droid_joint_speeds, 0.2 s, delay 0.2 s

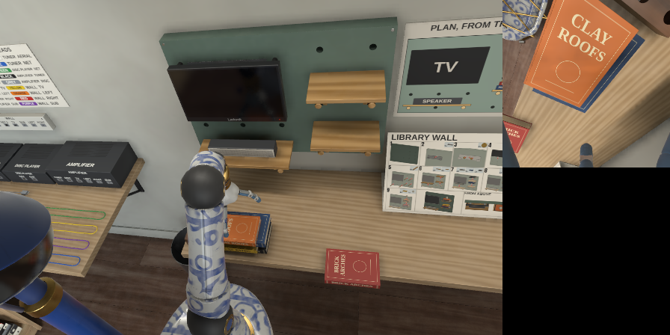R joints 11 25 27 112 -16 47 24, 472 80 171, 0 -1 -100, 100 2 0, 142, tips 0 -97 137, 84 48 137, -84 49 137. Torso joints 486. Base. Camera -201 -319 1186, 63 27 -73, 20 -96 -18

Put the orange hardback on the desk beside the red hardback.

[-0.10, 0.29, -0.13, 0.05, -0.14, -0.33, 0.09, 0.00, 0.000, 0.000, 0.000, 0.000, 0.000, 0.000, 0.000, 0.000, 0.000, 0.000, 0.000, 0.000, 0.00]
